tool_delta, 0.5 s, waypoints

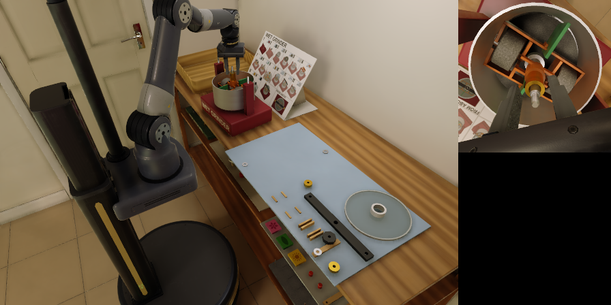R -29 612 1264, 0 100 0, -99 0 17, 36. Base. Camera 841, -5 65 76, 100 7 0

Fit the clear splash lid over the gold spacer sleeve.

R578474455500504488503 B500500500
